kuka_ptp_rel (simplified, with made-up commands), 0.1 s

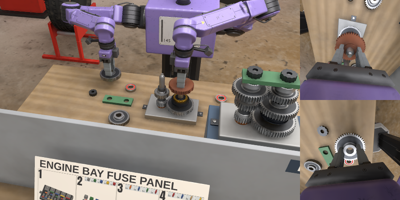R joints 126 86 69 138 -35 -122 5, 340 -290 879, 0 0 -100, -100 2 0, 39. L joints 133 19 63 90 -18 -100 -3, 479 42 964, -1 0 -100, 100 -2 -1, 38. Torso joints 597. Base. Camera 1388 95 1662, -74 -14 -66, -18 98 -1

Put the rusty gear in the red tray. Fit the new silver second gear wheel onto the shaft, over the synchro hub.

R: PTP_REL {A1 1.05, A2 -4.37, A3 0.96, A4 -2.17, A5 2.46, A6 0.55, A7 1.62}
R: GRIP(29.1)
L: PTP_REL {A1 1.19, A2 0.09, A3 0.34, A4 -1.67, A5 2.38, A6 -2.99, A7 0.46}
L: GRIP(0.1)
